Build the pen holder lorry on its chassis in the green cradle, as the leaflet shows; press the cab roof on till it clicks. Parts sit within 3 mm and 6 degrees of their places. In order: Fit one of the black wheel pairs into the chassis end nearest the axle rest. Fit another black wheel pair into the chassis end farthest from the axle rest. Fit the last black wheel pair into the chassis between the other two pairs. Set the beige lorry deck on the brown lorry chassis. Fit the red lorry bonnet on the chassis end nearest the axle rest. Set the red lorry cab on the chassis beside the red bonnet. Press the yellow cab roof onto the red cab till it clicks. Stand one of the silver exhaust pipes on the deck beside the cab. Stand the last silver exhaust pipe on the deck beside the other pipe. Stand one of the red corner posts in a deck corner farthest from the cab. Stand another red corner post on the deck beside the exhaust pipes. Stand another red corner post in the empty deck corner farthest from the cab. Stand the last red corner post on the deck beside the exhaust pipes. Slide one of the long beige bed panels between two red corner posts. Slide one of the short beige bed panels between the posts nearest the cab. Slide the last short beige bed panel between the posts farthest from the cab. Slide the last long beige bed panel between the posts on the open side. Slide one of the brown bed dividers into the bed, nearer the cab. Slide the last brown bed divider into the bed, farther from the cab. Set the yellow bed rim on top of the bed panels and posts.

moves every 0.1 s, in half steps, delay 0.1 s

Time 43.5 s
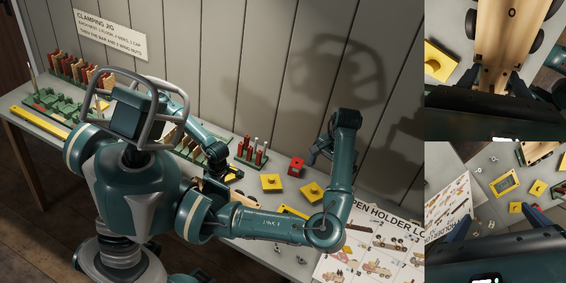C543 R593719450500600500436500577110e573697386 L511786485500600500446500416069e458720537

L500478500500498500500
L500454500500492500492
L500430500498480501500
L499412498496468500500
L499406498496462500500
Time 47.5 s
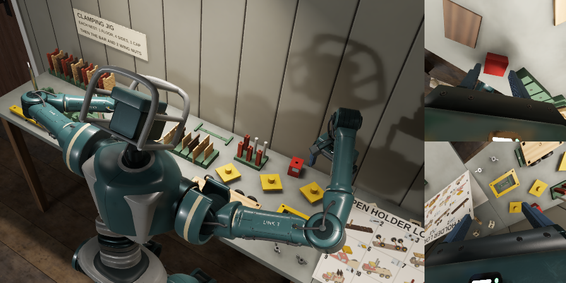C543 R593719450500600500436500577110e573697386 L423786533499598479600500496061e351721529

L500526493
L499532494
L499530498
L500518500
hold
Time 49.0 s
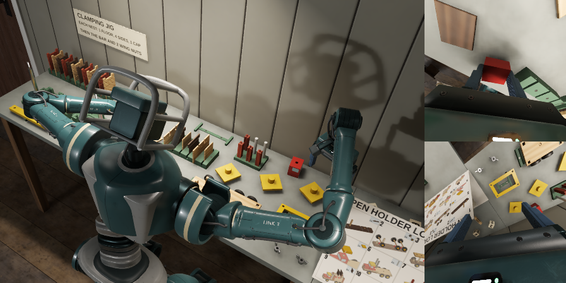C543 R593719450500600500436500577110e573697386 L424785532497598479598500482049e352722530

Re500500500 L510442501500536500500e519484519
L519444500500536500500
L532456502500536500500
L543470502498538501500
L553484499498538501500
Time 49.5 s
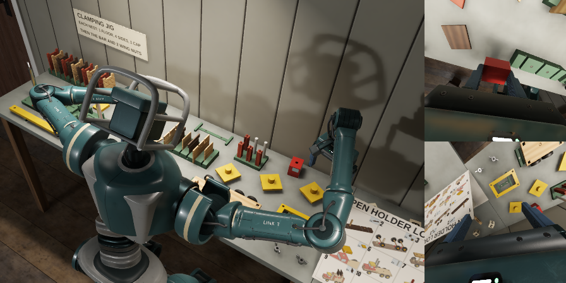C543 R593719450500600500436500577110e573697386 L430772532490598482587500450049e361718538

L556494492500536500500
L555500483502536499500
L555500479502536499500
L553500475500536500500
L551500472500536500500e570490528
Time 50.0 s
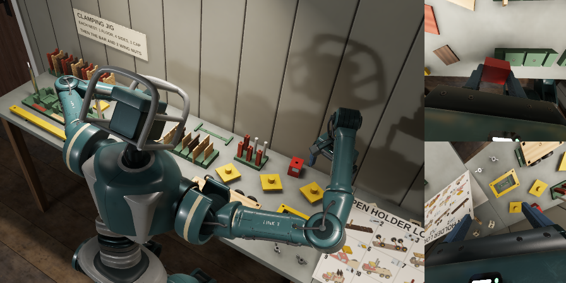C543 R593719450500600500436500577110e573697386 L445771528484598487564500424049e380717549

L550502470500536500500
L550500470500536500500
L551500469500536500500
L550500467500536500500
L548500467500536500500
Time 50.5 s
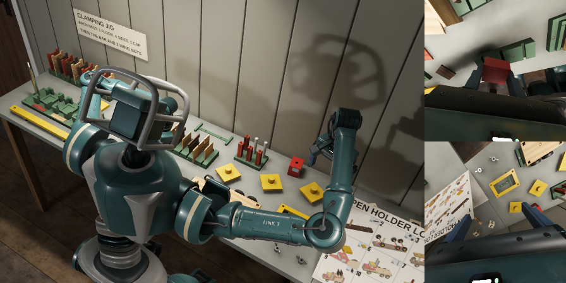C543 R593719450500600500436500577110e573697386 L459771519480598493535501406049e401716554

L548500467499536498500
L548500467499536498500
L549500468500536500500
L549500468500536500500
L550500467500536500500
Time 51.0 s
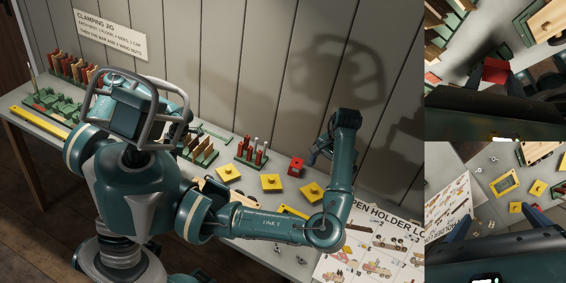C543 R593719450500600500436500577110e573697386 L472771510479598500501500400049e422716553

L550500467500536500500
L550500467500536500500e568492480
L549500468500536500500
L549500468500536500500
L550502467500536500500
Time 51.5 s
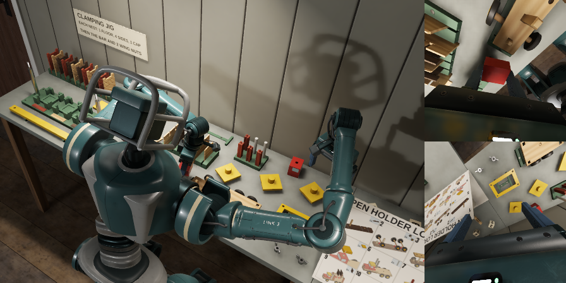C543 R593719450500600500436500577110e573697386 L485772502479598507467500406049e440714547

L549506468499534498500
L537512476499528498500
L524518486500520500500
L512514493500512500500
hold
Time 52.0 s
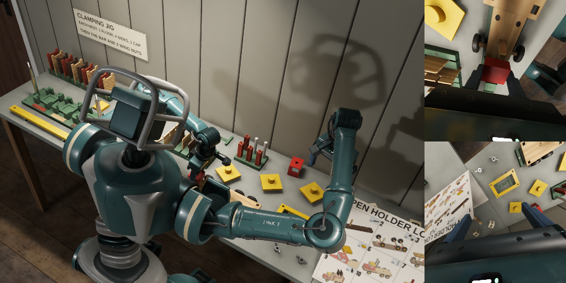C543 R593719450500600500436500577110e573697386 L494775496482598512446500416049e450716542

hold
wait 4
L501502502
L501506502
L501508502
L500508500
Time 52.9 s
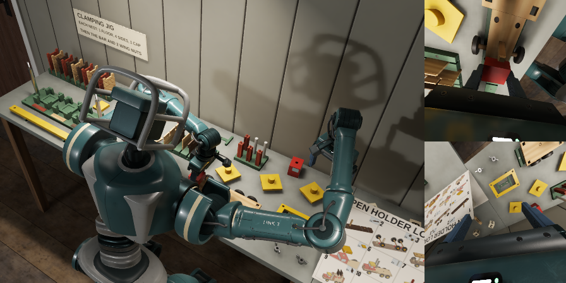C543 R593719450500600500436500577110e573697386 L494776496482598512446500416049e450717542

L500510500
L500510500
hold
hold
hold
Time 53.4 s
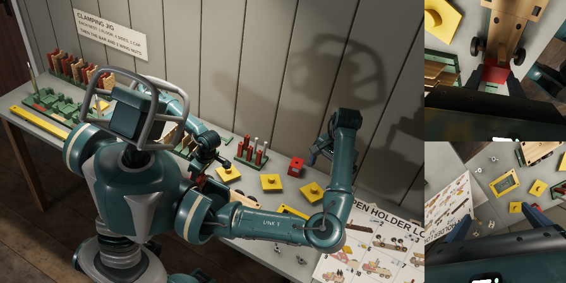C543 R593719450500600500436500577110e573697386 L494777496482598511446500416049e450717542

R500508516502514499460 L500508500
R502516534504528500460e507502515 L500514500
R501518544504534500460 L500516500
R501518544506536499460 L500512500
R500518542506536499467 L500508500
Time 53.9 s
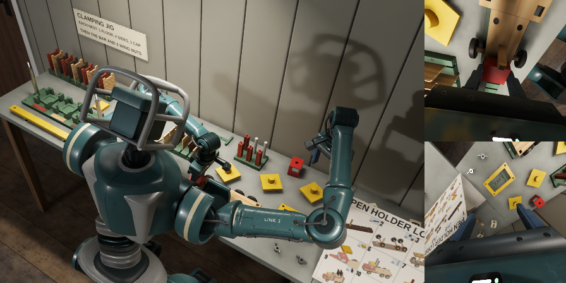C543 R593723459502600504459497591076e574696390 L494780496482598512446500416049e450719542

R501520544507536500500 L500504500500500500511
R501522544507536500500
R501520544507538500500 L500498500
R501518544507538500500 L500480500
R499518545507536500500 L500460500500498500500
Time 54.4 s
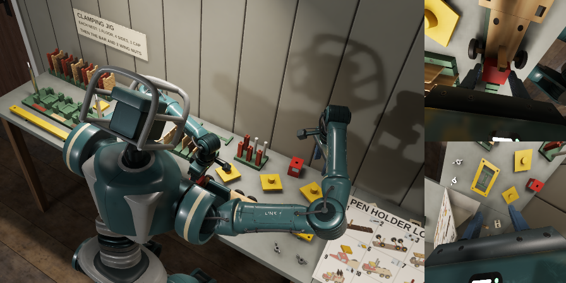C543 R594728470504600508489493599056e575693395 L494779496482598511446500416060e450718542

R501520544507536500500 L498442504502486499500
R501520544508536502500 L494432506502474499500e486446504
R501520544508536502500 L488428514502468496500e474430507
R501518544508536502500 L481428523502466496500e462438511
R499518545508536502500e505500527 L470436532502466496500
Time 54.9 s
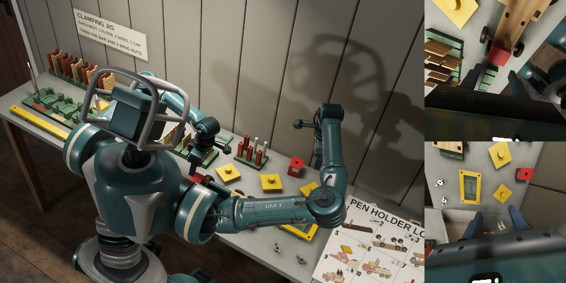C543 R594734482506599513523486596056e576691402 L492761499482598509467503406060e445705544

R501520544508536505500e503502528 L462448541502464496500e437456519
R501520544508536505500 L456458552502464496500e423448516
R500518542509536504500 L452468557502464496500
R500520542509536504500 L451478558502464496500
R501520544509534504500 L451486558504466495500
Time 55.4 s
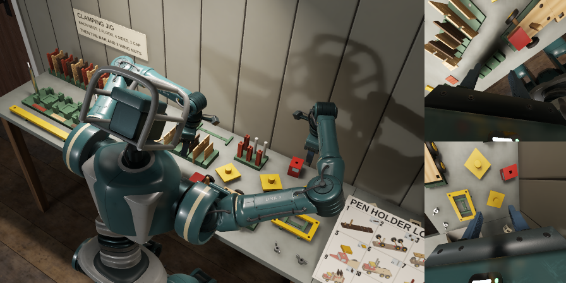C543 R594739494508598518555481581056e576690410 L480751513484598505500506400060e424696549

R501520544508534505500 L450492560504466495500
R501520544508536505500 L448496561502466496500
R500522542510536505500 L448500561501466495500
R500522542510536505500 L450502560501464495500
R500522542509534507500e502512531 L450500560501464495500
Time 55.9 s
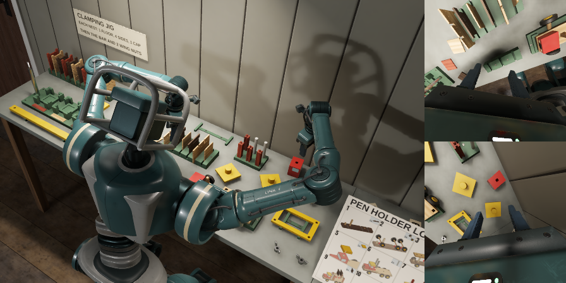C543 R594745506510597523579478557056e576690419 L466750529488599503533507406060e401699551

R500524542509534507500 L450500560501466495500
R501524541511536507500 L450500560503466493500
R500524539511536507500 L450500560502464492500
R499528538510534508500 L450502560500466493500e430516481
R501530537510534508500 L451502562500466493500e438512479
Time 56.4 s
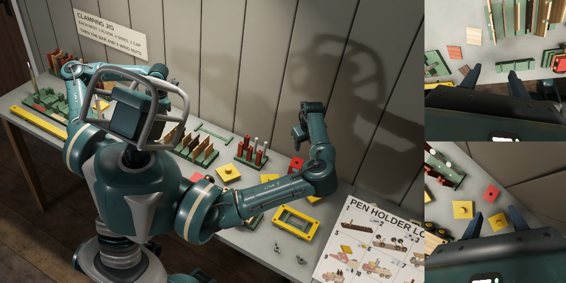C543 R594752517512595527595480526056e576693428 L452750546494600500562504422060e381704548

R503532536510534508500 L451502562500466493500
R501534532510534508500 L453504558500466493500
R500536528510534508500 L463512543501474495500
R500538523512536509500 L479518527502484496500
R501542513512536509500 L491514512501492497500
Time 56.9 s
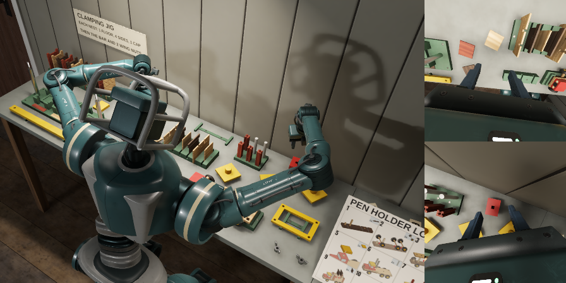C543 R594761525515594532599487492056e576696434 L442752559500600500580500441060e369708543

R501546506511534510500
R501548502511532510500e510530497
R501546502511532510500
R501542502511528510500
R498534501507520508500
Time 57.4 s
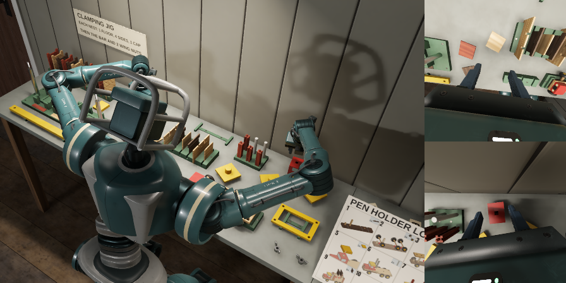C543 R595774526517592537593498462056e578702434 L442753559500600500581500442060e369709543

R500522500502510503500
hold
R500500500
hold
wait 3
R499512494
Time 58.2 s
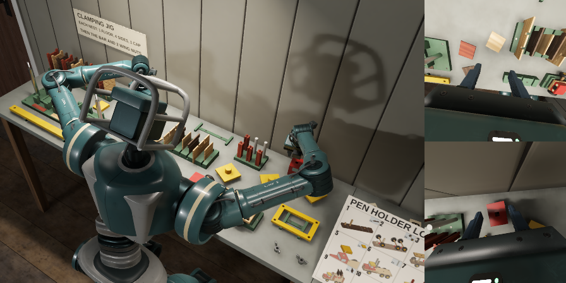C543 R594777526517591537591500458056e578703435 L442753559500600500581500442060e369708543

R497524490501502502500
R497534490
R499534494e505522497
R501534497e505526497
R500530500e503520501
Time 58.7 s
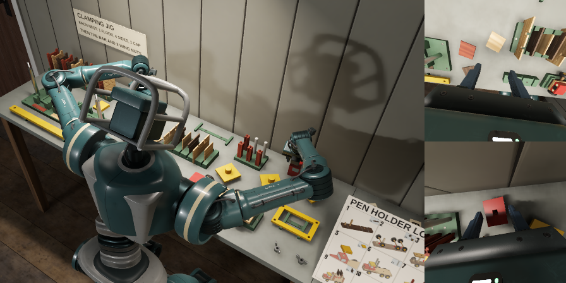C543 R594785524517591537591501458056e579708434 L442753559500600500581500442060e369708543

Re501512502
R500506500
hold
R500500500500500500479
hold
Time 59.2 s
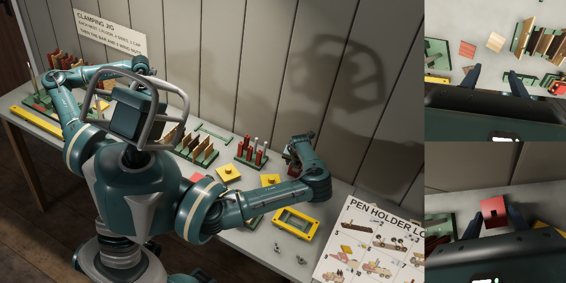C543 R594787524517591537591501458051e579709434 L442753559500600500581500442060e369709543

hold
hold
R500496500500498500500
R498482501502488499500
R497464499502478499500
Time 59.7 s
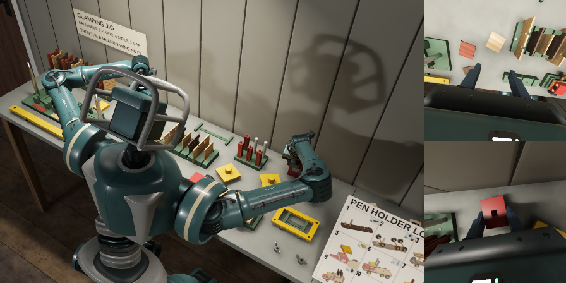C543 R594785524516591538592501461044e579709433 L442753559500600500581500442060e369709543

R495452499500470500500
R493450500500466500500
R488452500500462500500
R486452497499462498500
R483452494499462498500
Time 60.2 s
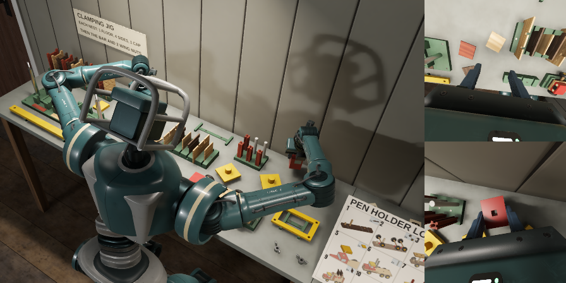C543 R591773524503591540600500492044e580707428 L442753559500600500581500442060e369709543

R477454493500462500500
R474458492500462500500
R471460490502464499500
R468464489500464500500
R464466487500462500500
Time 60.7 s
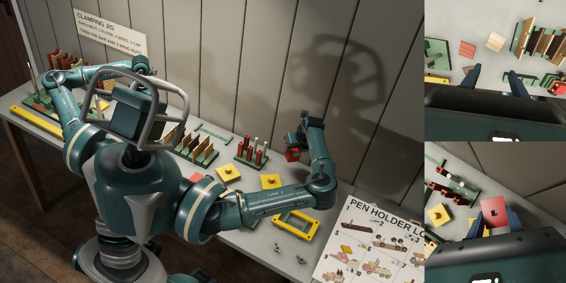C543 R584761521489591539596500527044e580706425 L442753559500600500581500442060e369709543

R461470486500462500500e499488494
R457474484500462500500
R456478485500462500500
R455484483500464500500
R454486481500464500500
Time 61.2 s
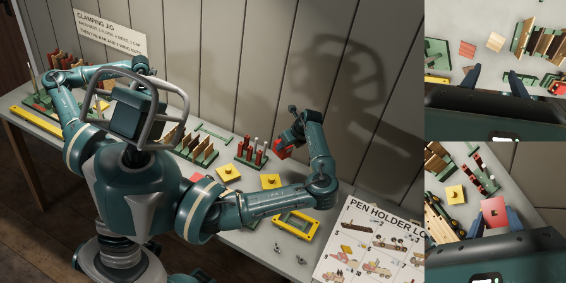C543 R571754517475591532579500561044e580704424 L442753559500600500581500442060e369709543

R454488481500462500500
R452492482500462500500
R452496482500462500500
R451496480500462500500
R451498480500464500500
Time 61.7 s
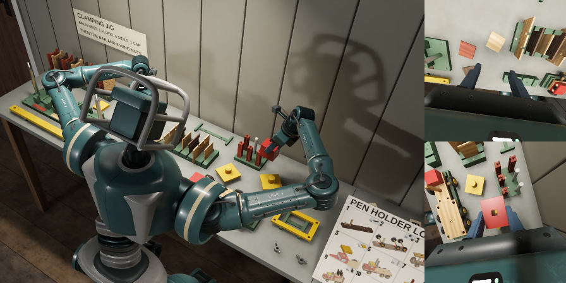C543 R559753512466591523555500583044e580705425 L442753559500600500581500442060e369709543

R453500479500464500500
R453500479500462500500e497494511
R454500481500462500500
R454500481499464498500
R453500479499464498500
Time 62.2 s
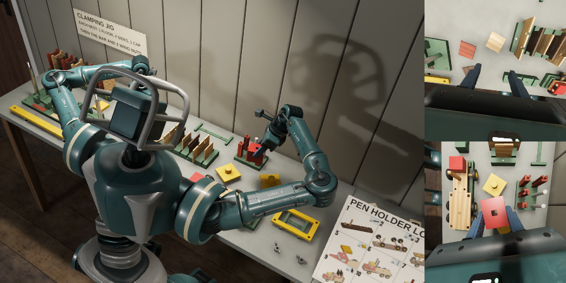C543 R546753507461591510523500597044e579704427 L442753559500600500581500442060e369709543

R454500478500462500500
R455500480498462501500
R454500481498462501500
R454500481500464500500
R454500478500464500500
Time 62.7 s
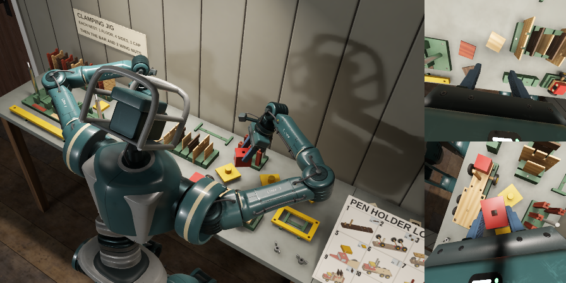C543 R534753502460591495488500599044e578704433 L442753559500600500581500442060e369709543

R457500479500462500500e493494523
R455500480500462500500e491490524
R455500480500464500500
R455500480500464500500
R456500482500462500500
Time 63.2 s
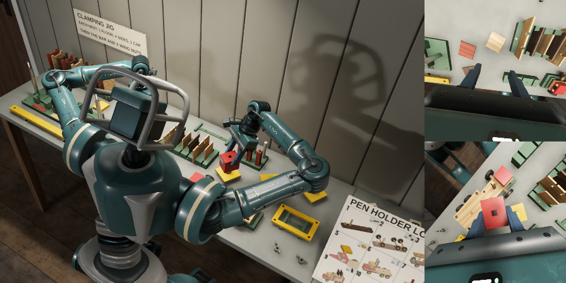C543 R522753496464591482455500589044e576703440 L442753559500600500581500442060e369709543

R458500481500462500500
R457502479500462500500
R457502479500462500500
R456502482500464500500e481492535
R459504482500464500500
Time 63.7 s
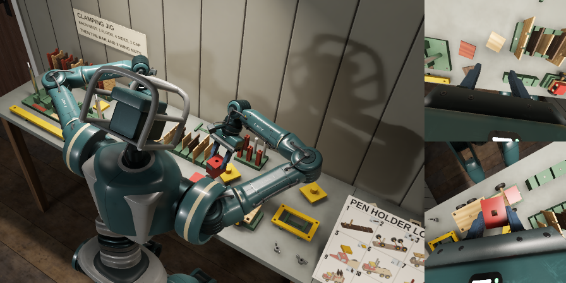C543 R509753490474591469424500565044e572702449 L442753559500600500581500442060e369709543

R468510486500470500500
R479516492500478500500
R491514496
hold
R500500500500500500500
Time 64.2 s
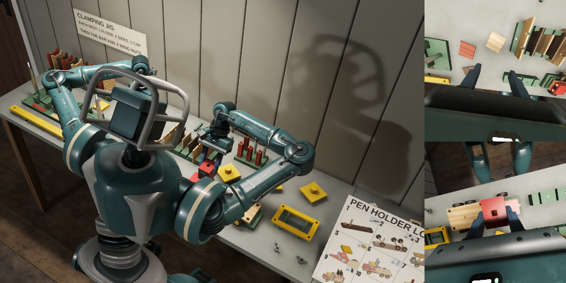C543 R505756489478592466416500554044e569703454 L442753559500600500581500442060e369709543

hold
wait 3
R499504503
R500510504497498499500
R499514505
R499512505
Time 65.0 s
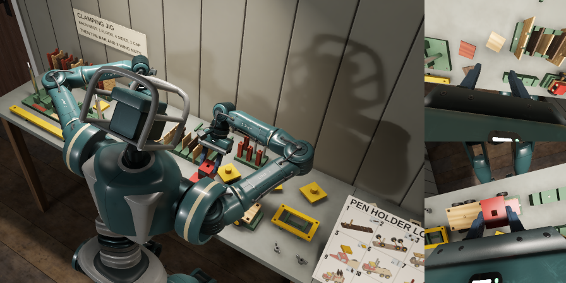C543 R505758490479591465415501553044e569704455 L442753559500600500581500442060e369709543

R499510503
R501510502
R500510500
R500508500
hold
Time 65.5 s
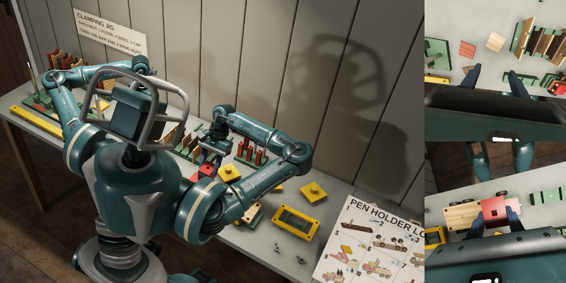C543 R505760490479591465415501553044e569706456 L442753559500600500581500442060e369709543

hold
hold
R500522500
R500544500
R498556501e500522507
R498554501
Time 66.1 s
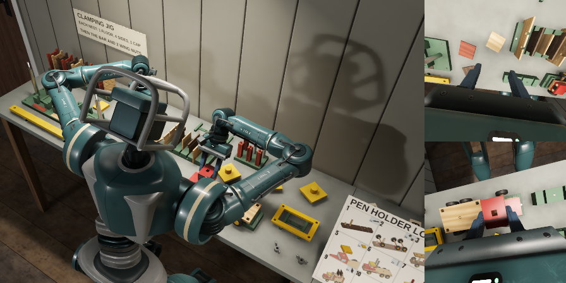C543 R505767490479591465415501553044e569709457 L442753559500600500581500442060e369708543

R500542500
R500526500
R500512500
hold
hold
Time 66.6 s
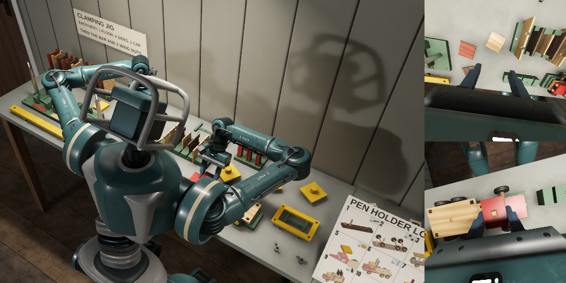C543 R505774490479591464415501553044e569712457 L442753559500600500581500442060e369708543

R500504500500500500512 L484506516502500499504
R500500500 L467512534
R498480501 L446518551503500498500
R500456500502502499500 L435522562505500497500
R503436498502506496500 L429524568505498497500
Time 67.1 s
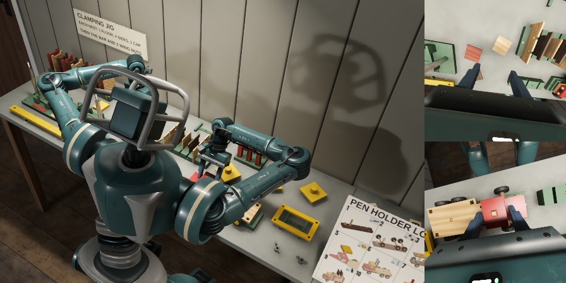C543 R505772490479591464415501553056e569710457 L433756568502600502581500442064e362712538

R505420497503512493500e501450483 L428524571505498497500
R516408495502518492500e502440473 L427526569505500497500
R530402491503522489500 L427526569507500496500
R548406483504524488500 L428524571507500496500
R564416478504524488500 L428524571507500496500
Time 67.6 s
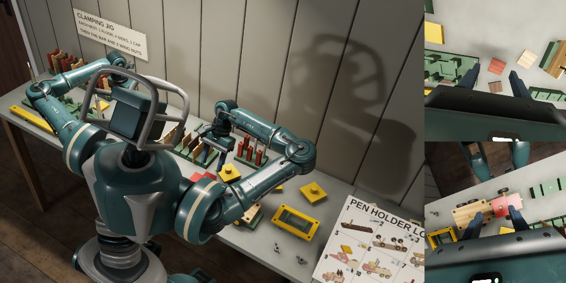C543 R509749489481594471425506565056e571696447 L414763587505600506582499442064e355716533

R581436472504522488500 L429524568505500497500
R591454469505522490500e524486416 L429524568506500499500
R598472465505522490500e524498408 L430526570508498498500
R604486463507522489500e520512413 L430530570507498496500
R607496464507522489500e519522414 L432536569505500497500
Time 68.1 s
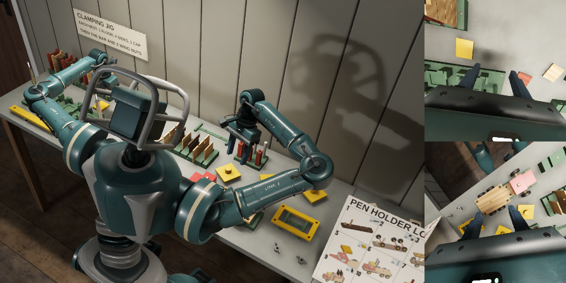C543 R533735480485597480441508581056e577695424 L394770606508599512582500443064e355718533

R607500464507522489500e513524417 L436542564505500497500
R605500465509522488500 L449556551507500496500
R605500465509522488500 L464570538507500496500
R607500464509522488500 L483564522
R608502466510522489500 L495550508e507504508
